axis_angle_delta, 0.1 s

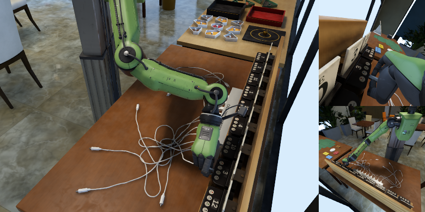R 383 -680 918, 11 -25 -96, -41 -89 19, 2, tips 16 36 105, 18 60 109, 6 45 63, -10 43 56. Base. Camera 266 -1117 1536, -5 76 -65, 100 7 1

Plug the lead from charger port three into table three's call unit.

position: 0.0 0.1 0.3; rotation: -0.47 0.88 0.00 0.6; gripper: 0.6; thumb: 0.1 -0.4 0.1; index: 0.0 0.0 -0.1; ring: 0.0 -0.1 0.1
base: 0.0 0.0 0.0
